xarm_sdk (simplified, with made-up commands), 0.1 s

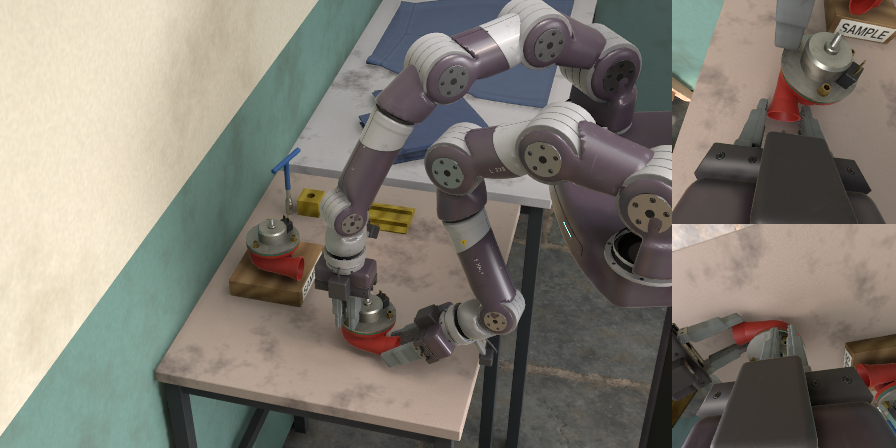R 489 -18 79, 0 1 -100, 94 -34 0, 13. L 407 3 27, 74 -29 -61, -37 -93 -1, 46. Base. Camera 506 1338 1269, 0 -81 -59, -100 2 -3
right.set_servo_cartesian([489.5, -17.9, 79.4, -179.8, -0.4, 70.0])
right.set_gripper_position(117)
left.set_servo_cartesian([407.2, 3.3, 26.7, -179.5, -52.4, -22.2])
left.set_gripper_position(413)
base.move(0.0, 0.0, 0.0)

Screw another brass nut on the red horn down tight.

right.set_servo_cartesian([488.1, -17.6, 79.5, -180.4, -0.3, 76.0])
right.set_gripper_position(0)
left.set_servo_cartesian([407.3, 3.2, 26.5, -179.8, -52.5, -21.9])
left.set_gripper_position(344)
base.move(-0.1, -0.1, 0.0)
